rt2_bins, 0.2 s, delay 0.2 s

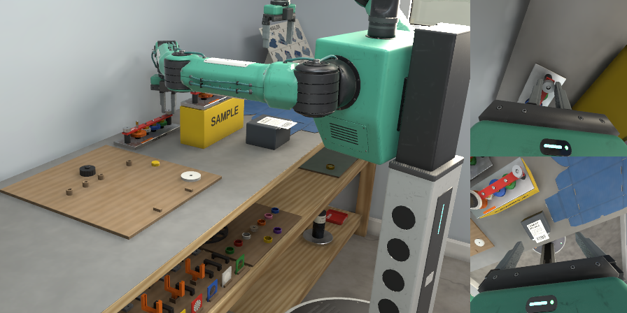R 488 -114 1184, 0 0 -100, 0 -100 0, 110. L 783 115 928, 1 -2 -100, -85 -53 0, 25. Base. Camera -631 1278 1496, 63 -68 -38, -72 -69 3

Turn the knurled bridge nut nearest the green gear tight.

0 128 128 128 128 128 128 0 127 128 128 128 127 42 255 128 128 128
